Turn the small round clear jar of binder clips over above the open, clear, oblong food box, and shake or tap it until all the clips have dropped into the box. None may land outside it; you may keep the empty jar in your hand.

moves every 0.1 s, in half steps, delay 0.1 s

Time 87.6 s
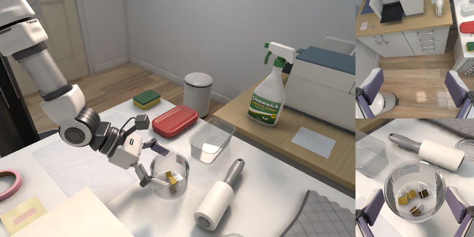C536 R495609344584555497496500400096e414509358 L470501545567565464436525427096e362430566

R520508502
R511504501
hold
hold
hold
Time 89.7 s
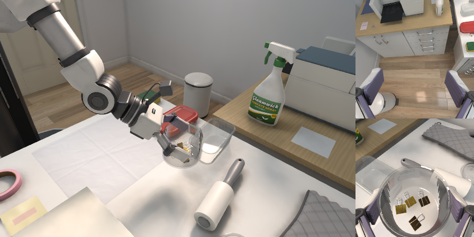C536 R507592352584555497496500400093e417498363 L470501545567565464436525427096e362430566

hold
hold
hold
R506496506496496500500
R512492511487492500500
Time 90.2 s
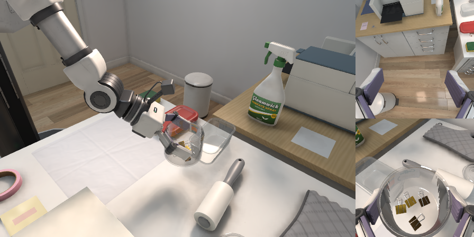C536 R507592352584554497496500400093e417498364 L469501545567565464436525427096e362430566

R524484520475484500500
R535474528465476502500
R546470536453466502500
R553474540445460500500
R555482541442456498500
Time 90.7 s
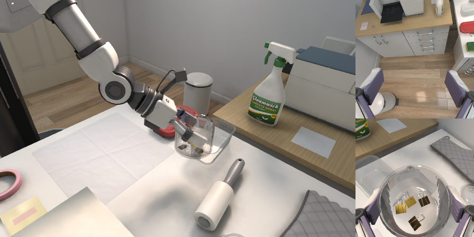C536 R515588357584554498513476404093e421497370 L469501545567565464436525427096e362430566

R552490539440454497500
R548496537439452494500
R545498535439452492500
R539500533440454488500
R537502529440456486500
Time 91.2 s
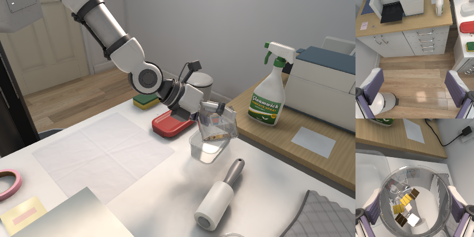C536 R529587367585552504545432442093e428503380 L469501545567565464436525427096e362430566

R531506526439456483500
R528510524438458480500
R522512519441464479500
R516510516441468479500
R507506513445472479500
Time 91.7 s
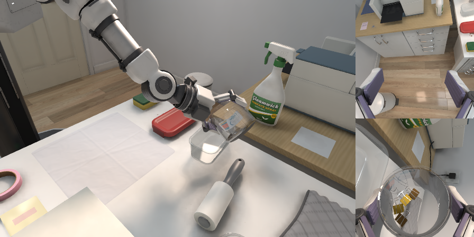C536 R538589373589544511544410503093e432514385 L469501545567565464436525427096e362430566

R498502512449476481500
R492500511451480481500
R486502513453482481500
R486504513454482484500
R485506515452484483500
